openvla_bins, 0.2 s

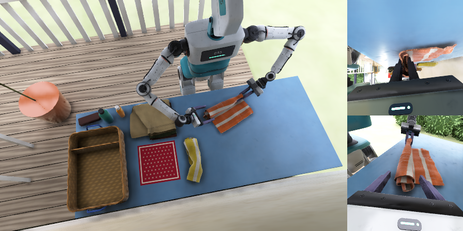R 244 -16 1352, 78 -20 60, 47 82 -34, 102. L 467 -121 1402, -75 57 33, 46 82 -34, 16. Base. Camera 1296, -3 -37 -93

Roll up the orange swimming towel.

136 127 138 128 128 128 204 128 128 128 128 128 128 27 128 128 128
